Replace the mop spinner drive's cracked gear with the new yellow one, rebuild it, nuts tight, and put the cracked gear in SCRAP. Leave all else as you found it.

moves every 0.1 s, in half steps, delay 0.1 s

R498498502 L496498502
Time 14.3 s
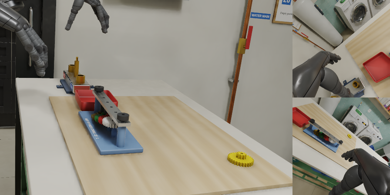C516 R440541417500600500595500531096t515488623i521606624m504606625r487607622l472604602e375515346 L457533542500600500405500469096t515512623i521394624m504394625r487393622l472396602e379519580

E510505
E534516
R496496500 L498498500 E562530
E579538
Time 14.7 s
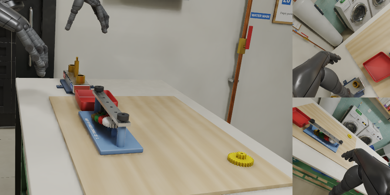C516 R440541417500600500595500531096t515488623i521606624m504606625r487607622l472604602e375515346 L457533542500600500405500469096t515512623i521394624m504394625r487393622l472396602e379519581

E575536
R498498502 E551524
hold
hold
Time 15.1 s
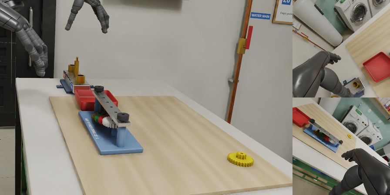C516 R440541417500600500595500531096t515488623i521606624m504606625r487607622l472604602e375515346 L457533542500600500405500469096t515512623i521394624m504394625r487393622l472396602e379519580

hold
hold
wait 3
B504495501
B510486502
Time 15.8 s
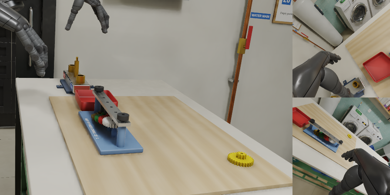C516 R440541417500600500595500531096t515488623i521606624m504606625r487607622l472604602e375515346 L457533542500600500405500469096t515512623i521394624m504394625r487393622l472396602e379519580

B517475503
B523465504
B528458505
B532453506
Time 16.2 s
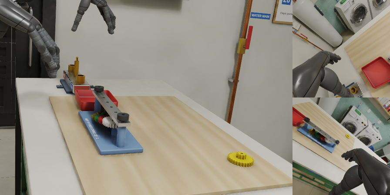C516 R449540411500600500595500532096t515488623i521606624m504606625r487607622l472604602e385515339 L465533537500600500405500468096t515512623i521394624m504394625r487393622l472396602e388519574

B535449506
B536447506
B537446506
B534450506
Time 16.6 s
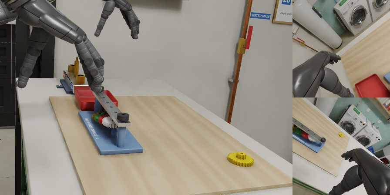C516 R472540397500600500594500534096t515488623i521606624m504606625r487607622l472604602e408515324 L485533523500600500406500466096t515512623i521394624m504394625r487393622l472396602e406519559

B532453506
B527460505
B522467504
B516476503
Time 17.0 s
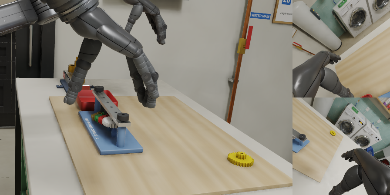C516 R493541384499600500594500535096t515488623i521606624m504606625r487607622l472604602e430515311 L504533510500600500406500465096t515512623i521394624m504394625r487393622l472396602e424519546

B509487502
hold
hold
hold
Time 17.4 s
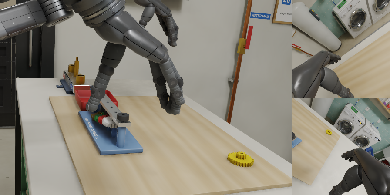C516 R500541380499600500593500536096t515488623i521606624m504606625r487607622l472604602e438514307 L510533506500600500407500464096t515512623i521394624m504394625r487393622l472396602e430519541

hold
hold
hold
hold
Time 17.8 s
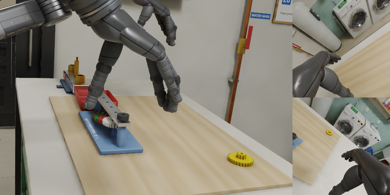C516 R499541381500600500593500536096t515488623i521606624m504606625r487607622l472604602e438515307 L510533507500600500407500464096t515512623i521394624m504394625r487393622l472396602e430519541

hold
hold
hold
hold
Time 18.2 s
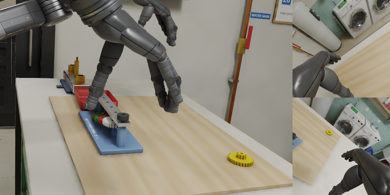C516 R499540381500600500593500536096t515488623i521606624m504606625r487607622l472604602e438515307 L510533507500600500407500464096t515512623i521394624m504394625r487393622l472396602e430519541

R497500501 L497500501
R497500501e501496498 L497500501e497496501
Re499488497 L497500501e496492500
R497498501e500482496 L497498501e494488500
Re500482496 Le491488501
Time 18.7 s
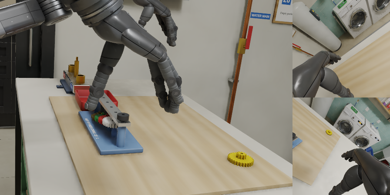C516 R499541381500600500593500536096t515488623i521606624m504606625r487607622l472604602e438514306 L510533507500600500407500464096t515512623i521394624m504394625r487393622l472396602e430518541

Re500478496 Le489482500
Re500476494 Le489480500
Re498472493 Le487478499
Re498470493 Le487478501
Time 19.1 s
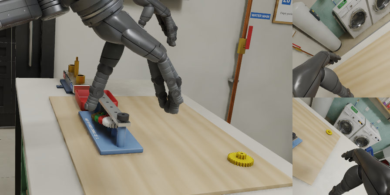C516 R499541380500600500593500536096t515488623i521606624m504606625r487607622l472604602e437510305 L510533507500600500407500464096t515512623i521394624m504394625r487393622l472396602e428515541

Re500468494 L497502501e487476499
Re500468494 Le487474499
Re500470496 L497500501e487474499
Re500470496 Le489476500
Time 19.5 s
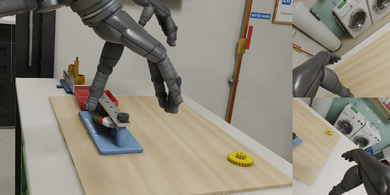C516 R499541380500600500593500536096t515488623i521606624m504606625r487607622l472604602e437503304 L510533507500600500407500464096t515512623i521394624m504394625r487393622l472396602e425510541

Re501472496 Le489478500
R497496503e501474496 Le492478499
Re501478498 L497498503e494480500
R497496501e501482498 Le494484500
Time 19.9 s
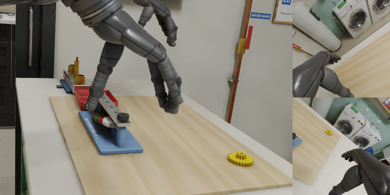C516 R499541381500600500593500536096t515488623i521606624m504606625r487607622l472604602e437497303 L510533507500600500407500464096t515512623i521394624m504394625r487393622l472396602e423505541

Re501484498 Le496486500
L497496501
Re500494500 L497496501e498494499
L497496501
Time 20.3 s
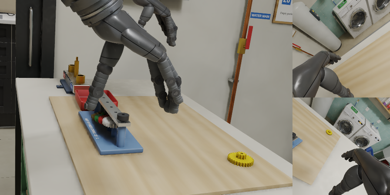C516 R499541380500600500593500536096t515488623i521606624m504606625r487607622l472604602e437494303 L510533507500600500407500464096t515512623i521394624m504394625r487393622l472396602e422502541

hold
hold
hold
Lr500504501
Li501500500m501500500r500524499l501512505
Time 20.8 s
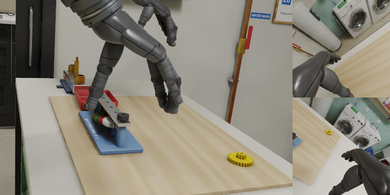C516 R499541380500600500593500536096t515488623i521606624m504606625r487607622l472604602e437493303 L510533507500600500407500464096t515512623i521394624m504394625r487393622l472396602e422502541

Li502500500m502500500r501558481l504543504
Li502500500r502560455l507563481
Lr503539450l506550456
Ll503523457
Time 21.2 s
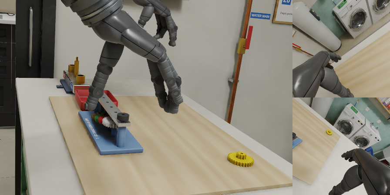C516 R499541380500600500593500536096t515488623i521606624m504606625r487607622l472604602e437493303 L510533507500600500407500464096t515512623i523395624m506394625r488449603l476439605e422502541

Ll500502475
Lr500500496l500500494
Lr500499496l500499496
Rr500497501
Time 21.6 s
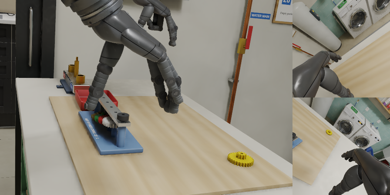C516 R499541380500600500593500536096t515488623i521606624m504606625r487607622l472604602e437493303 L510533507500600500407500464096t515512623i523394624m506394625r490461570l478462562e422502541

Ri501500500m501500500r500476499l501488505 Ll501500498
Ri502500500m502500500r501442481l505457504 Ll501500500
Rr502440455l507437481
Ri502500500r502462451l505450456
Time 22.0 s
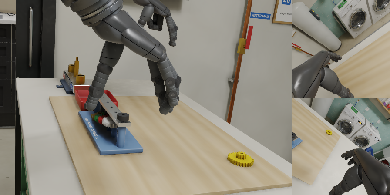C516 R499541380500600500593500536096t515488623i522605624m505606625r487578620l473588608e437493303 L510533507500600500407500464096t515512623i523394624m506394625r490460567l479461560e422502541

Rr501488467l503477458
Rr501499488
Rl500501491
Rr501500498l500501496
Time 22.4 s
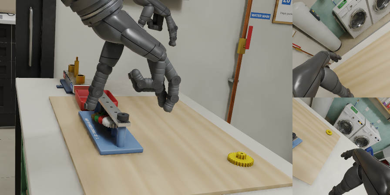C516 R499541380500600500593500536096t515488623i524605624m506606625r490539571l479538564e437493303 L510533507500600500407500464096t515512623i523394624m506394625r490460567l479461560e422502541

Rr500500498l500501497
R497498501502502501500r500500496
R498500499504504501500
R498502499506506502500
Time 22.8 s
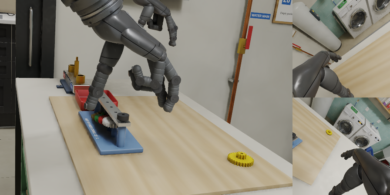C516 R499541380500600501594500535096t515488623i524605624m506606625r490540568l478539560e437494303 L510533507500600500407500464096t515512623i523394624m506394625r490460567l479461560e422502541

R500504500507506503500
R499504502509508504500e500528494
R500506504511508504500e501536492
R499508508513508505500e502536494
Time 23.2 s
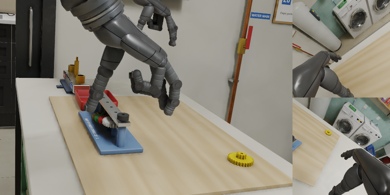C516 R499542380497600506595501531096t515488623i524605624m506606625r490540566l479539560e437498302 L510533507500600500407500464096t515512623i523394624m506394625r490460567l479461560e422501541

R499510515515508506500e509544499
R500510522514506508500e515546501
R500508528514504508500e521546506
R500510534514504508500e524544509 Le502500501
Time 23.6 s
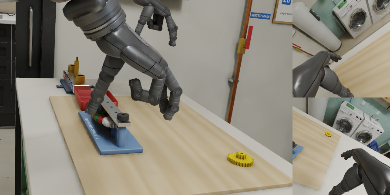C516 R500544383494598517597502526096t515488623i524605624m506606625r490540566l479539560e439507301 L510533507500600500407500464096t515512623i523394624m506394625r490460567l479461560e422501541

R499508542514502508500e533542515
R498504551514500508500e537538521
R495504558512498509500e544534525
R494500562510496508500e548526531
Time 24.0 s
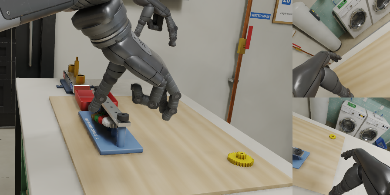C516 R500546392488596527597505525096t515488623i524605624m506606625r490540566l479539560e445516304 L510533507500600500407500464096t515512623i523394624m506394625r490460567l479461560e422502541

R492496565507494505500e552518537 L497498501
R491494569503492503500e554510538
R489490569501492503500e555498542
R487488568497490501500e556488545
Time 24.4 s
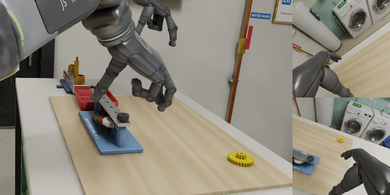C516 R499546405483594531595508529096t515488623i524605624m506606625r490540566l479539560e456520311 L510533507500600500407500464096t515512623i523394624m506394625r490460567l479461560e422502541

R486488565494490498500e555482547
R486486559491492496500e551474545
R486484553490492494500e545460549
R487484546488494493500e540452547
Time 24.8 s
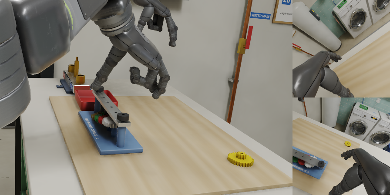C516 R496544418481595526593509535096t515488623i524605624m506606625r490540566l479539560e467516321 L510533507500600500407500464096t515512623i523394624m506394625r490460567l479461560e422502541

R489486539486496491500e533450543
R492486531486496491500e526450538
R496486526485496488500e523450541
R497486520485498488500e518450537 Le500498500
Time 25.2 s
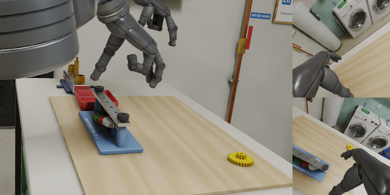C516 R495542426486598517592507538096t515488623i524605624m506606625r490540566l479539560e474506330 L510533507500600500407500464096t515512623i523394624m506394625r490460567l479461560e422502541

R499484515485500488500e512450535
R501486509487502489500e507454526
R502488505489502489500e503458525
R503488503490502492500e502464518
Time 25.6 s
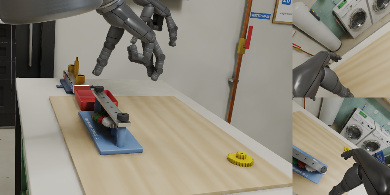C516 R495540429494600506593503537096t515488623i524605624m506606625r490540566l479539560e477496337 L510533507500600500407500464096t515512623i523394624m506394625r490460567l479461560e422502541

R502490501492502493500e501472515
R500492500496502494500e499482513
R500496500497500497500e499488508
hold
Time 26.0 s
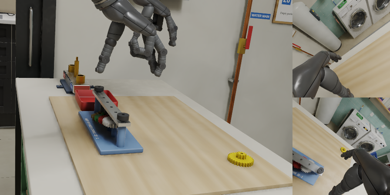C516 R497538429499600501593500536096t515488623i524605624m506606625r490540566l479539560e477490340 L510533507500600500407500464096t515512623i523394624m506394625r490460567l479461560e422501541

hold
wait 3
R496496500
R496494500
hold
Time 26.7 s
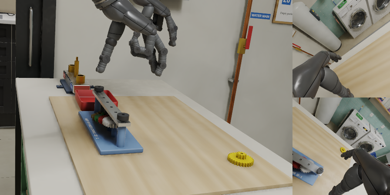C516 R497538429500600500593500536096t515488623i524605624m506606625r490540566l479539560e477489341 L510533507500600500407500464096t515512623i523394624m506394625r490460567l479461560e422501541

hold
R496498499
hold
R497500501500502500500t500504501i500493501m500496500 L493500497500502500500t500496501i501507501m500504500
R500506506500504500500t500509501i500488501m500491500 L479508492500512500500t500491501i501513501m500509500
R498512510500506500500t500511501i500486501m500488500 L465518486500522500500t500489501i500514501m500512500
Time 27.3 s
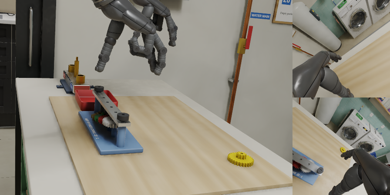C516 R496537429500600500593500536096t515489623i524604625m506606625r490540566l479539560e477489341 L510533507500600500406500465096t515511623i523396625m506395625r490460567l479461560e422502541

R499516513498506499500t500513500i500488500m500488500 L450526481500532500500t500487500i500512500m500512500
R499518515499508497500t500512500i500489500m500488500 L441530475498538499500t500488500i500511500m500512500
R499524519501510498500t500513500i500489500m500488500 L439534475498540499500t500487500i500511500m500512500
R500530523500514500500t500507500i500496500m500488500 L440534473500538500500t500493500i500504500m500512500
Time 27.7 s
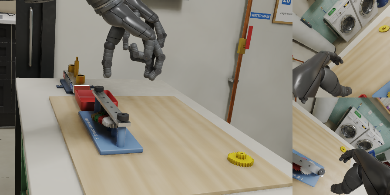C516 R497541432500600500595500531070t515504624i524587626m506591625r490540566l479539560e479489344 L501538503500600500401500485070t515496624i524414626m506410625r490460567l479461560e415506547

R503534527500516500500t500505500i500495500m501495500 L440534473500538500500t500495500i500505500m500505500
R503532527500514500500t500504500m501495500 L440532473500540500500t500496500m500504500e456516526
R499526519500510500500t500504500m500498500 L438534472499540502500
R499518513501508498500t500507499i500496499m500496499l500500499 L442530473499538502500t500493499i500504499m500505499r500500499l500500499
